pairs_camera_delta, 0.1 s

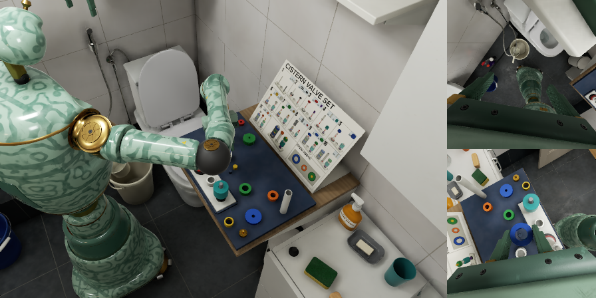R 2 -1 1176, 14 89 43, -96 23 -17, 43. L -534 -529 1320, -1 61 79, 87 40 -30, 110. Base. Camera 1115, 1 -61 -79

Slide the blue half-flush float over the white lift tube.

R: position x=-49 y=-18 z=+2 rotation rx=-0.6 ry=+1.6 rz=+3.8 grip=-5 | L: position x=+0 y=+0 z=+0 | base forward=+0 left=+0 turn_left=+0.0
